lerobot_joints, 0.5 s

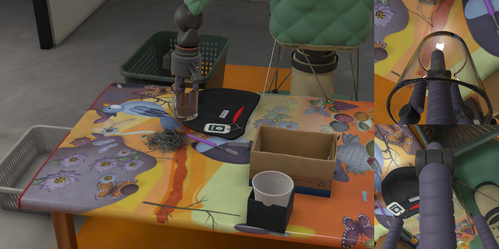R joints -28 40 28 82 -26 43 49, 488 84 364, 0 0 -100, 0 -100 0, 102. L joints 54 45 9 86 -34 21 -58, 376 616 195, 6 8 -99, -54 -84 -10, 27. Torso joints 61. Camera 89 1909 911, 18 -84 -51, -98 -20 -2
{"right_j1.pos": -28.1, "right_j2.pos": 40.3, "right_j3.pos": 27.6, "right_j4.pos": 81.7, "right_j5.pos": -26.2, "right_j6.pos": 43.2, "right_j7.pos": 49.3, "right_grip.pos": 100, "left_j1.pos": 53.8, "left_j2.pos": 44.8, "left_j3.pos": 9.3, "left_j4.pos": 85.7, "left_j5.pos": -33.6, "left_j6.pos": 20.9, "left_j7.pos": -57.8, "left_grip.pos": 27, "t1.pos": 60.7}

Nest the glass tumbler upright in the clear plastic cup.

{"right_j1.pos": -28.1, "right_j2.pos": 40.3, "right_j3.pos": 27.6, "right_j4.pos": 81.7, "right_j5.pos": -26.2, "right_j6.pos": 43.1, "right_j7.pos": 49.3, "right_grip.pos": 100, "left_j1.pos": 67.1, "left_j2.pos": 46.0, "left_j3.pos": 5.1, "left_j4.pos": 83.3, "left_j5.pos": -18.4, "left_j6.pos": 22.1, "left_j7.pos": -79.7, "left_grip.pos": 41, "t1.pos": 60.7}
